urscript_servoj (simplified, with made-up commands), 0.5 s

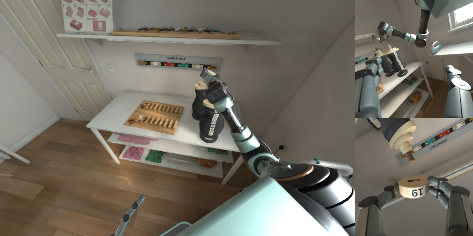R joints 22 36 116 -13 -68 -25, 627 -495 505, 82 -56 -10, 55 73 40, 57, tips 0 -36 145, 12 37 146, -12 37 147. L joints -50 6 138 -82 77 154, 193 16 309, 15 -99 5, -90 -16 -40, 126, tips 0 75 145, 12 -74 147, -12 -74 147. Torso joints 797. Base. Head -26 43. Camera 122 -38 784, 66 -32 -68, -44 -90 0
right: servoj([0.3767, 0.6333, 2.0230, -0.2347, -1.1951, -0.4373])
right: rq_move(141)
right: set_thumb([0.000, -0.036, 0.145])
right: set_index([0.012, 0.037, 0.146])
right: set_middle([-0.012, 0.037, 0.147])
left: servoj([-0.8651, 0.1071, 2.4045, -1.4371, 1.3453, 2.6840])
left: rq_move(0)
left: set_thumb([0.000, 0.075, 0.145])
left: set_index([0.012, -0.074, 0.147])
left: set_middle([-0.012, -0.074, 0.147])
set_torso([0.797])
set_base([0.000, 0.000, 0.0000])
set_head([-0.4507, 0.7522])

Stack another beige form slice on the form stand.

right: servoj([0.3821, 0.6216, 2.0174, -0.2405, -1.1928, -0.4469])
right: rq_move(171)
right: set_thumb([0.000, -0.013, 0.139])
right: set_index([0.012, 0.018, 0.143])
right: set_middle([-0.012, 0.018, 0.143])
left: servoj([-0.8592, 0.1131, 2.4015, -1.4325, 1.3411, 2.6878])
set_base([-0.061, -0.012, -0.0185])
